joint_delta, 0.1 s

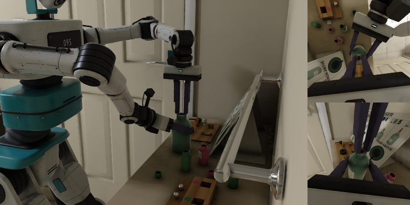R joints 90 4 -129 97 -14 -38 -59, 500 170 93, 55 72 -42, 79 -61 0, 73. L joints 100 35 -100 91 -82 85 -42, 499 165 163, 0 0 -100, -99 13 0, 21. Torso joints 330. Base. Camera 674 -901 503, -25 93 -28, 97 25 -1

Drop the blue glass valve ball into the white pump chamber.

R499499500498500501500490 L500499500499500500500500 B500500500
